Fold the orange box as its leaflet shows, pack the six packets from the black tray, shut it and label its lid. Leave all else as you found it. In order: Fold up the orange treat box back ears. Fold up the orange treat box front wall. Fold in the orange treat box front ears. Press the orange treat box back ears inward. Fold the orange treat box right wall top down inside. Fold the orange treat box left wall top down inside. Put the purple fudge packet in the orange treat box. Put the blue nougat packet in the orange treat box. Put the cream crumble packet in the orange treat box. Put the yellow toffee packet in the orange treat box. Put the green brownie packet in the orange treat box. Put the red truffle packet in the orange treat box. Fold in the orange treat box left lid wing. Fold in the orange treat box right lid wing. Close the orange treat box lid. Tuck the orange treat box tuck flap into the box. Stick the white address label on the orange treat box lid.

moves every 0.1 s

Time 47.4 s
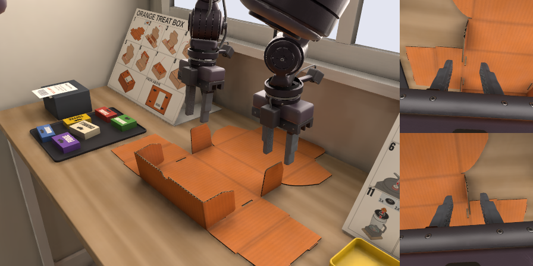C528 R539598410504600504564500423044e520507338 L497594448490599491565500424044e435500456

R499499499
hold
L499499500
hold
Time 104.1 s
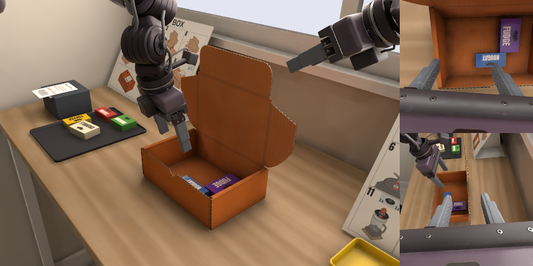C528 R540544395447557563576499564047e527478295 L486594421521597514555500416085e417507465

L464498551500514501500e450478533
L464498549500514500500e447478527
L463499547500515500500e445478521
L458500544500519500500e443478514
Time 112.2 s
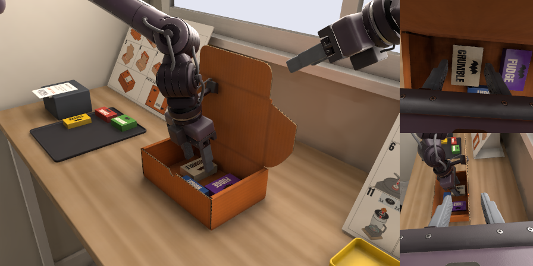C528 R540544396448557563576499564047e527478295 L499608426519597516564500423059e429511455

L480453507e489481523
L469466516
L460483528
L456494536
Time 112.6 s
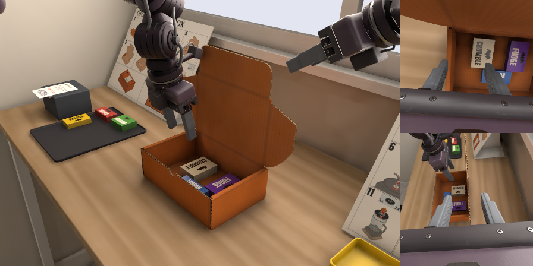C528 R540544395447557563576499564047e527478295 L487594433519597516564500423059e418505467

L454498539e453488526
L455498538500501500500e451485523
L455499537e449485518
L453501535e447485513
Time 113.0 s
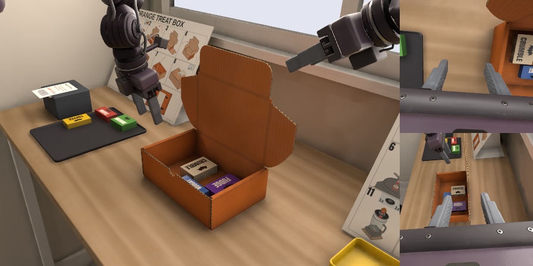C528 R540544396447557563576499564047e527478295 L468593449519597516564500423059e395499477

L453502534e447485508
L452503533500501500500e448483504
L451504533
L452504533
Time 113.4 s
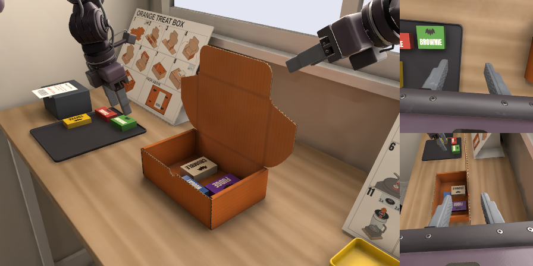C528 R540544396448557563576499564047e527478295 L450594462519597516563500422059e371491479

L451504532500501500500
L452504531
L452504531
L452504532500501500500
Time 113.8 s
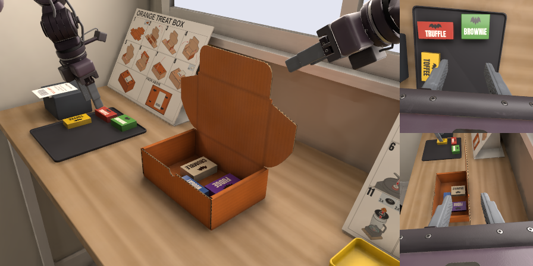C528 R540544396448558563576499564047e527478295 L426596478519597516562500422059e351483473

L451504532
L462503524
L483501511
L497500501
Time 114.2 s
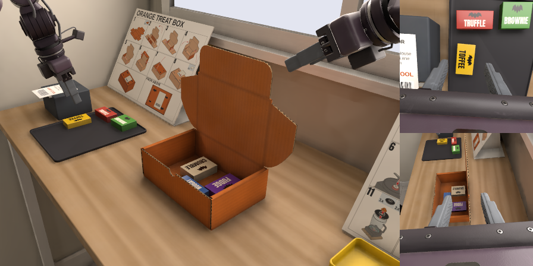C528 R540544396448558563576499564047e527478295 L410598488520597515561500421059e342478469

hold
hold
hold
L499506499
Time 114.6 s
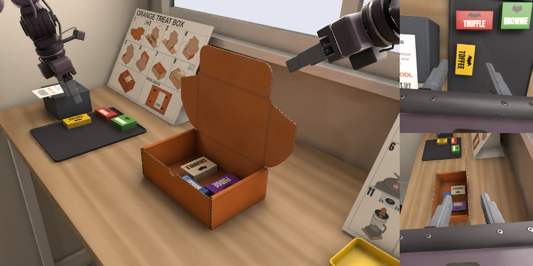C528 R540544396448558563576500564047e527478295 L411598488519597515561500421059e342478469

L499514500
L500517500
L501517499500501500500
L500521499
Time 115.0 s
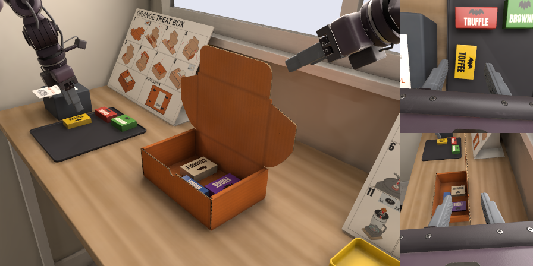C528 R540544396448558563576499564047e527478295 L411605488519597515561500421059e346482471

L499524499
L499520499e515511506
L500514499
L500508500
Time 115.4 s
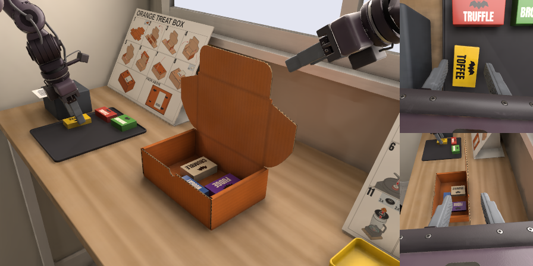C528 R540544396448558563576499564047e527478295 L411613489519597515561500421059e351486473

L498504499
hold
L500500499
hold
hold
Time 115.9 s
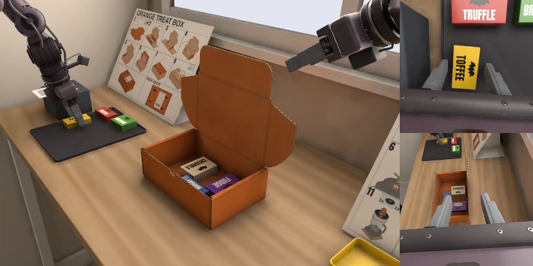C528 R540544396448558563576499564047e527478295 L411615489519597515561500421059e352487473

L499499499500500500460
L499499499500500500460
L499499499500500500460
hold
L500499499500500500460
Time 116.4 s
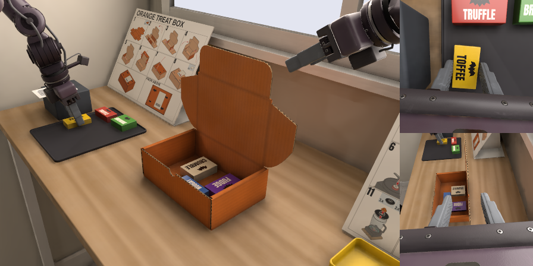C528 R540544396448558563576499564047e527478295 L411615488519597515561500421040e352487473

L500499500500500500460
L500495499500500500490
L502475498500500500490
L506455495500500500490
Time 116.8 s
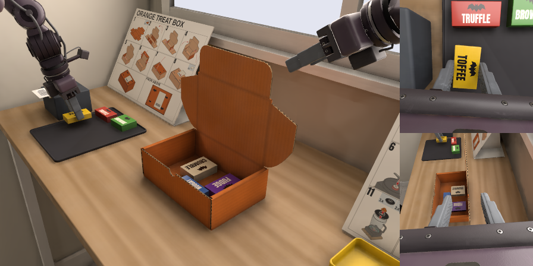C528 R540544396448558563576500564047e527478295 L411611488519597515561500421039e350484472

L520457485500499500500
L536471475
L546483470500499500500
L549491468
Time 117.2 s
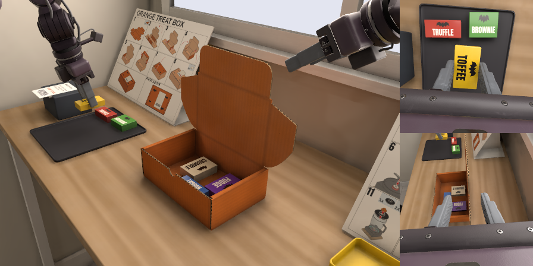C528 R540544396448558563577499564047e527478295 L428597478519597515562500421039e351483473

L549493468500499500500e543517514
L548492467e548517512
L548492467500499500500e552518509
L547493467500499500500e555519504
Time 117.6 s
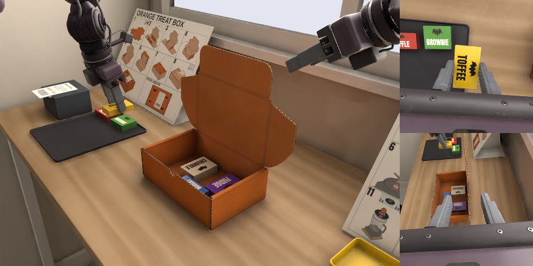C528 R540544396448558563576499564047e527478295 L450594464519597515563500422039e371491479

L547494466e556517500
L545496463500499500500e558517495
L543497461e557517490
L542498459e556516484
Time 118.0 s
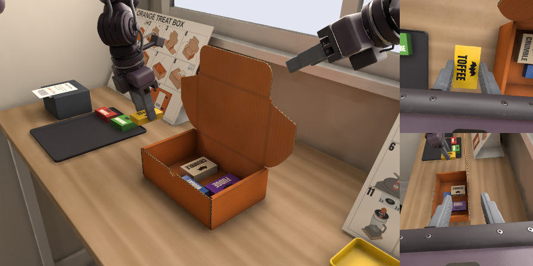C528 R540544396448558563576500564047e527478295 L468593450518597516564500423039e395499477

L541499459e555514479
L540500459e553513475
L539500459e550511471
L540499458e548508467
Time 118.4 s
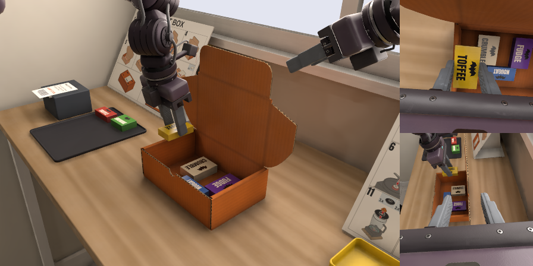C528 R540544395448557563576499564047e527478295 L487593432518597516564501423039e419504466

L540499458e546506463
L540500459e542505459
L540505462500499499500e538504456
L537514467e532504455
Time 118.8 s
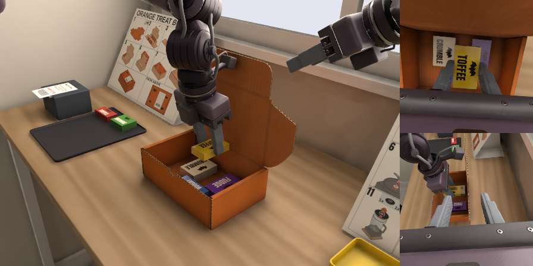C528 R540544395448557563576499564047e527478295 L508595412518597516565501424039e437507449

L525532482e519509463
L512545497e507514472
L503536504
L499518504
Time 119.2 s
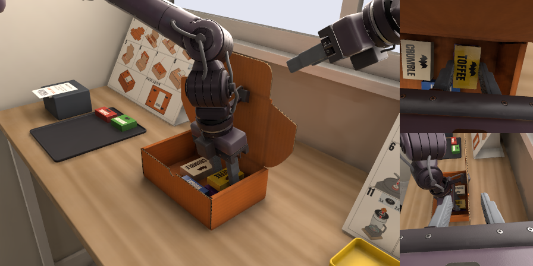C528 R540544395448557563576499564047e527478295 L513609409518597516565501424039e442511436

L498507502
L498503501
L498502500
hold
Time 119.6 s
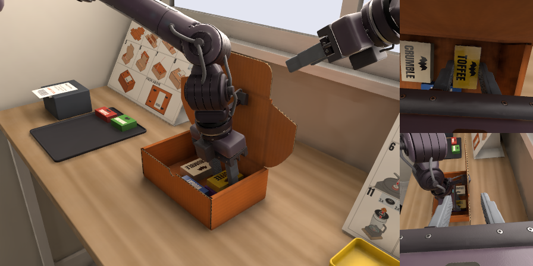C528 R540544396448557563576499564047e527478295 L513611410519597516565500424039e442512435

hold
hold
L498502500500500500515
L498502500500500500511
hold
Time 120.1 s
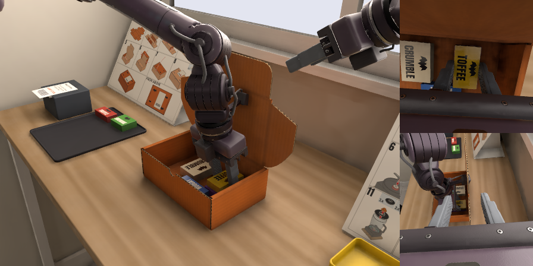C528 R540544396448557563576499564047e527478295 L513611410518597516565501424039e442512435

hold
hold
hold
L497485499
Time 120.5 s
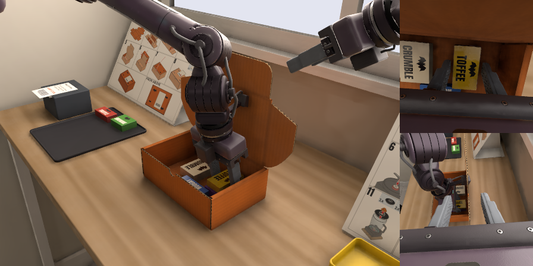C528 R540544396447557563576500564047e527478295 L513612409518597516564501424050e442512435

L494460497
L484452505500503500500e495484528
L469464520500507500500e482485542
L459480534500510500500e469489549
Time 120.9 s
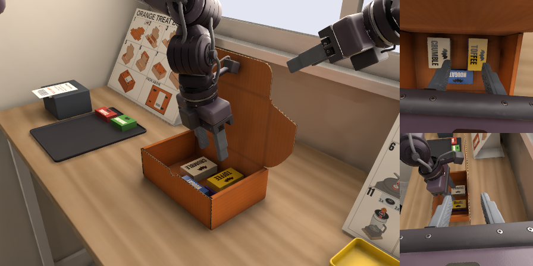C528 R540544395447557563576499564047e527478295 L505594414520597515559500419050e438507448

L455491541500511500500e460491548
L454497544500512501500e455489544
L455499543500513501500e451487539
L455499542500513500500e447486534
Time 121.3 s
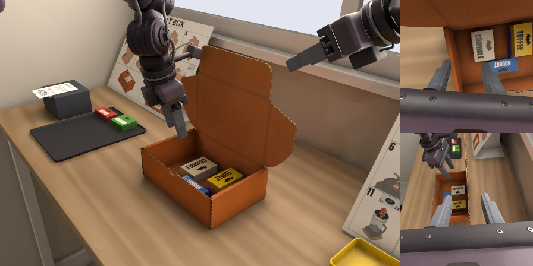C528 R540544396448558563576499564047e527478295 L485593433522597511543500409050e417502468

L455499542500512500500e445484529
L455499543500514500500e444481523
L457500544500518500500e444480517
L460502545500525500500e447480511
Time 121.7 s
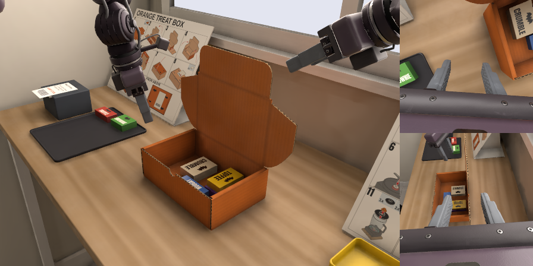C528 R540544396448557563577499564047e527478295 L466593452524597505519500402050e392494479

L464504546500534500500e455480506
L468506546500540500500
L471507545500543500500
L472507545501544500500
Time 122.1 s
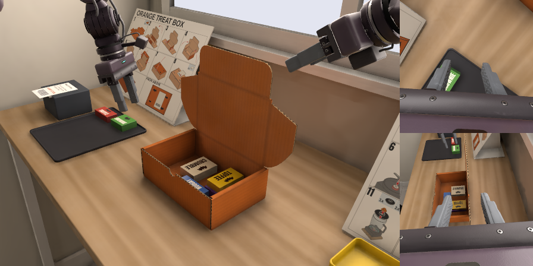C528 R540544396448558563576499564047e527478295 L454596470523597492467500406050e375486480

L472506545501545500500
L478504534500535500500
L489501515500516500500
hold
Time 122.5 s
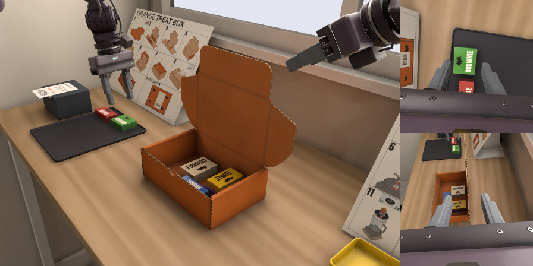C528 R540544396448558563576500564047e527478295 L445598484517597482427500432050e375484481

hold
hold
hold
hold
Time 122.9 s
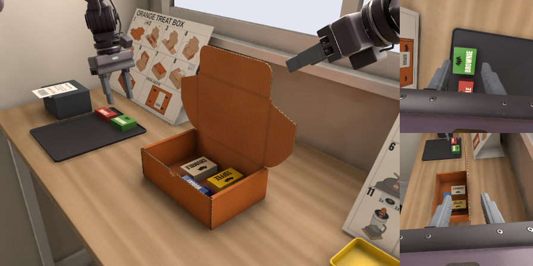C528 R540544396448558563576499564047e527478295 L445598484517597482427500432050e375484481

L499501500
hold
hold
hold
L500504499500500500522
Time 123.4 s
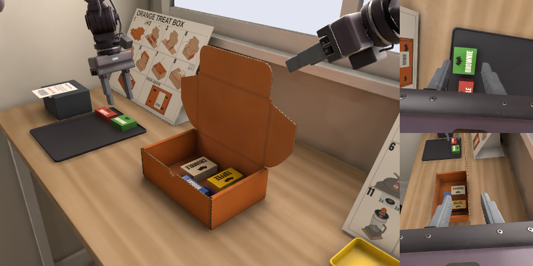C528 R540544396448558563576499564047e527478295 L445598484517597482427500432050e375484481

L500509500e511502501
L500511500
L500510500
L499511500
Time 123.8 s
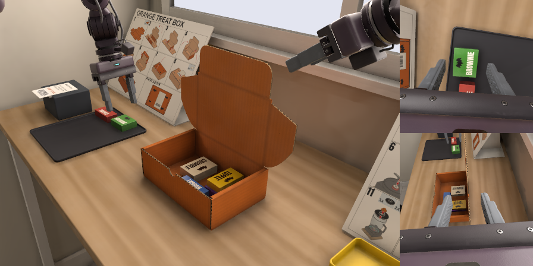C528 R540544396448558563577499564047e527478295 L445603484517597482427500432072e378486481

L499512500
L500517500
L499523500
L499521500
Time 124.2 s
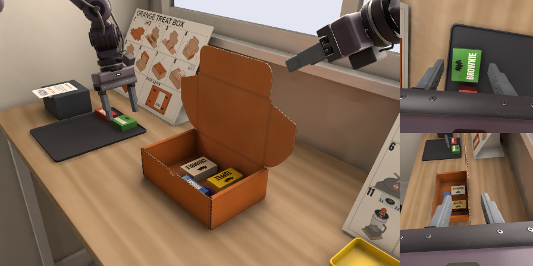C528 R540544396448558563576499564047e527478295 L445611484517597482427500432072e382490480

L499514499
L500508499
L499504500
hold
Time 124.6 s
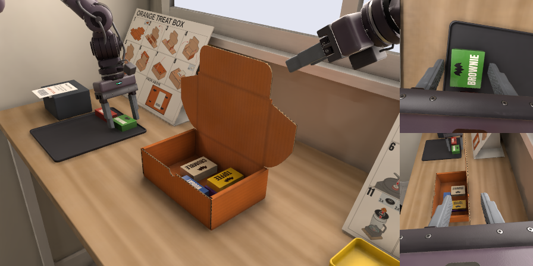C528 R540544396448558563576499564047e527478295 L445615485517597482427500432072e384493480

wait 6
L499499499500500500460
L499499499500500500460
L499499500500500500460
hold
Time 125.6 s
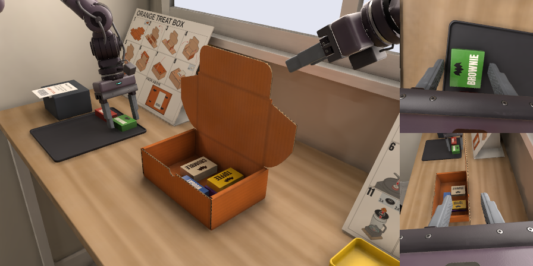C528 R540544396448558563576499564047e527478295 L445615485517597482427500432067e384493480

hold
L499499499501500500460
L499499499501500500490
L499499499500500500490
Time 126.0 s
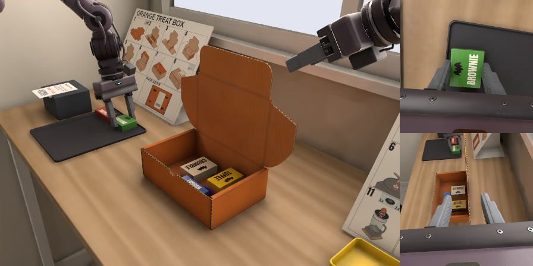C528 R540544396448558563576499564047e527478295 L445615485517597483427500432049e384493480

L500486498500498500490
L502462496500496500500
L506453488500485500500
L512462475500469500500e482487501
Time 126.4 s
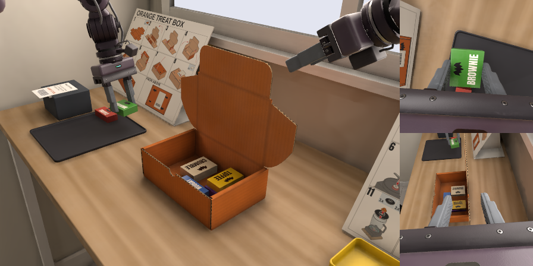C528 R540544396447558563576500564047e527478295 L447602482519597485435501424049e377487480

L516476467499459500500
L519485466499456500500
L519491465500456500500
L520492464500455499500
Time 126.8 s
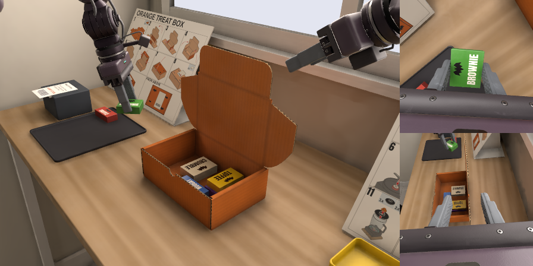C528 R540544396448558563576499564047e527478295 L456595466524597501502501400049e375488480

L524492462500458499500e534514499
L530494458500463500500e551518496
L537495457500472500500e560519491
L540498458500482500500e561519485
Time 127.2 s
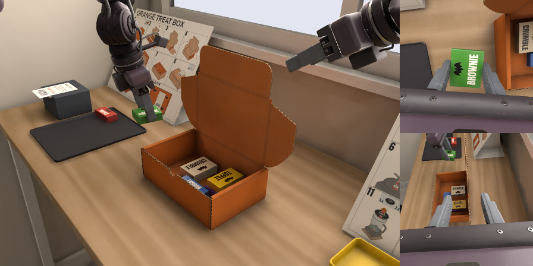C528 R540544396448558563576499564047e527478295 L471592448521597513549501413049e394495478

L542500459499489500500e559517479
L542500459499491500500e557516473
L542502461500492500500e554514468
L543507462500492499500e551513463
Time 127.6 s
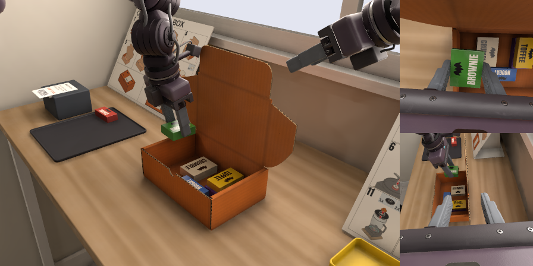C528 R540544396448557563576499564047e527478295 L490594431519597515561500421049e419502467

L535520472500494499500
L521539489
L509542501
L501527504500500499500
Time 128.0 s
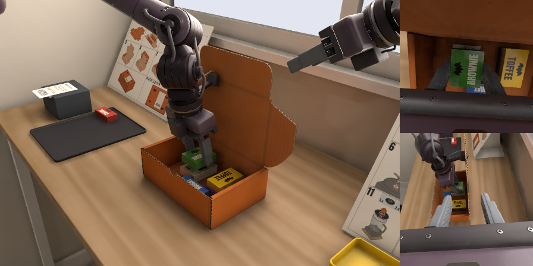C528 R540544395448557563577499564047e527478295 L500608426518597516564501423049e430510455

L498512502
L497505501
L498502500
hold
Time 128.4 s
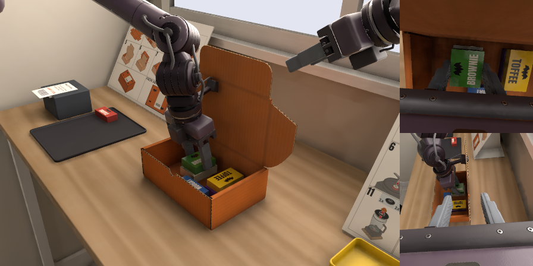C528 R540544395448557563576499564047e527478295 L499611426519597516564500423049e429511454

hold
hold
L499501500500500500514
L499501500500500500511
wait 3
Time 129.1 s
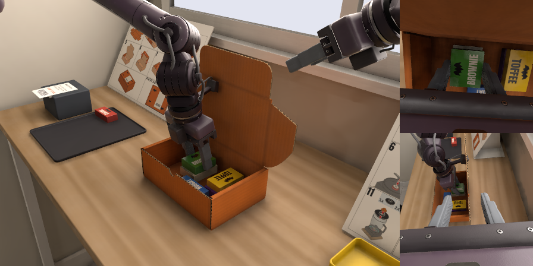C528 R540544396448557563576499564047e527478295 L499611426519597516564501423049e430511454

hold
hold
hold
L497495500
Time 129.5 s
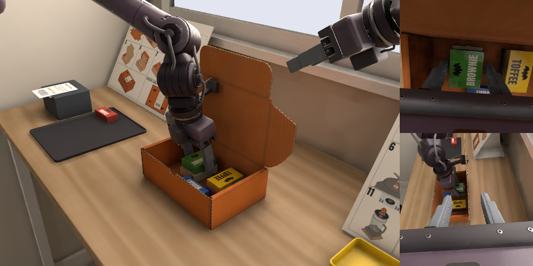C528 R540544396447557563576500564047e527478295 L500611426518597516564500423060e430511454

L495474499e501489508
L492455499e498482515
L478458510e486483523
L464472523
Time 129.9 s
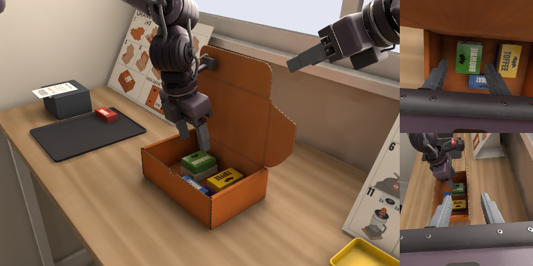C528 R540544395447557563576499564047e527478295 L495597427519597516564500423060e426505461

L456486533500499500500
L455494538
L455498539e453488525
L455499539e452485521
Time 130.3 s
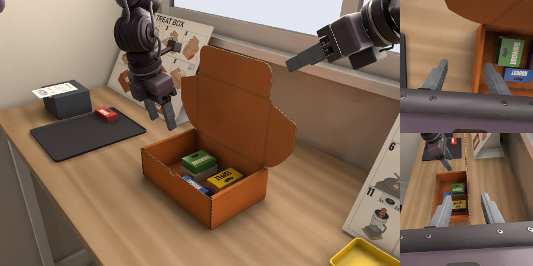C528 R540544396448558563576499564047e527478295 L476593442519597516565500424060e406501474

L457500539e451484517
L459501541
L461502543500499500500
L462504545
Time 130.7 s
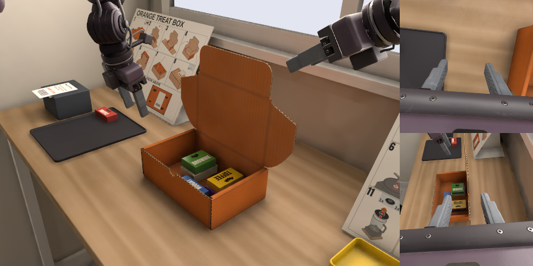C528 R540544396448557563577499564047e527478295 L458593461519597516565500424060e383494479

L463505546
L464505546500499500500
L464505546e470486497
L464504545e474486496
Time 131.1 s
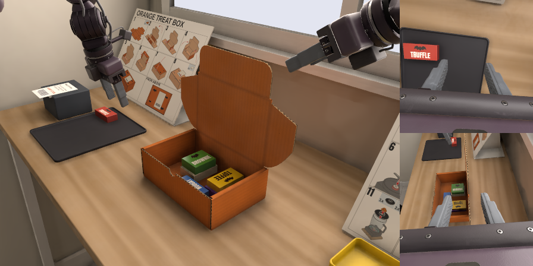C528 R540544396448558563576499564047e527478295 L442596481518597516566500425060e366488478

L464504546500499500500
L466504542
L479502526
hold
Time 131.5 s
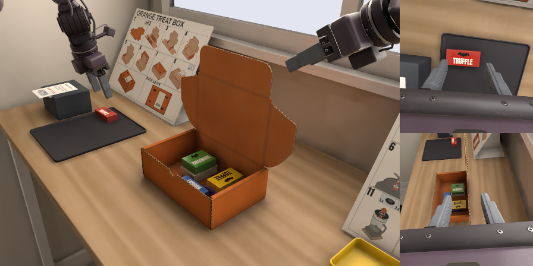C528 R540544396448558563576499564047e527478295 L429598498518597516567500425060e357484476

hold
hold
hold
hold
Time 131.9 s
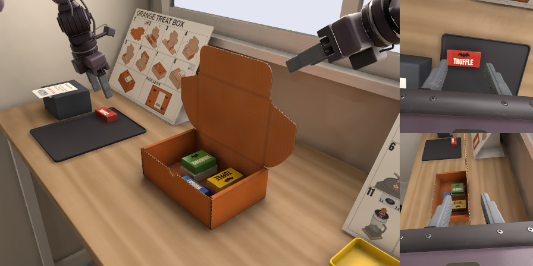C528 R540544396448558563576500564047e527478295 L429598498518597516567500425060e357484476

hold
L499500499
hold
hold
hold
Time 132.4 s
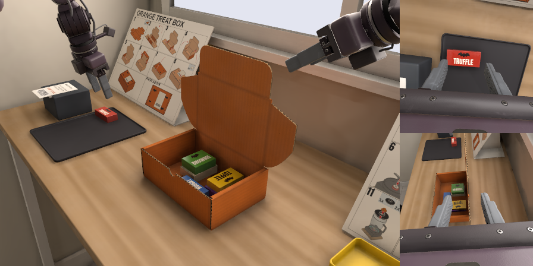C528 R540544396448558563576499564047e527478295 L429598498518597516567500425060e357484476

L500504500500500500533
L500509500
L499511500
L499510501
